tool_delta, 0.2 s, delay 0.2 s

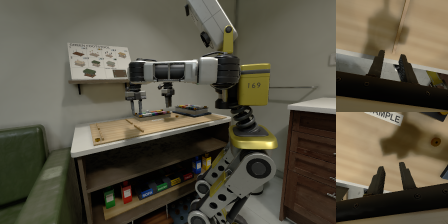R -1 148 1085, 1 100 0, 49 0 87, 31. L -188 149 863, 0 100 0, 87 0 49, 31. Base. Camera 1075, -1 18 98, 100 4 0

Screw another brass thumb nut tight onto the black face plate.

R500500500500500500500 L500500500500500500500 B500500639
